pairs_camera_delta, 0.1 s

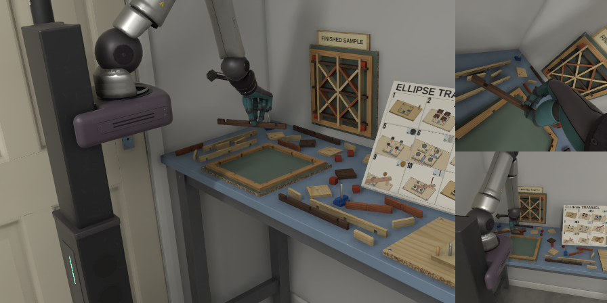R 88 -94 1653, 11 91 39, 50 -39 77, 3, tips 15 37 124, 24 55 126, 7 56 125, -10 42 56, -22 42 51. Base. Camera 1508, -8 -93 -35

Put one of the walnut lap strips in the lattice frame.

position x=+12 y=+18 z=-43 rotation rx=+0.7 ry=+11.8 rz=+4.0 grip=-3 thumb thumb_x=+2 thumb_y=+14 thumb_z=-5 index index_x=-2 index_y=-7 index_z=-3 middle middle_x=-1 middle_y=-5 middle_z=-3 ring ring_x=+0 ring_y=-1 ring_z=+1 little little_x=+0 little_y=+0 little_z=+0 | base forward=+0 left=+0 turn_left=+0.0
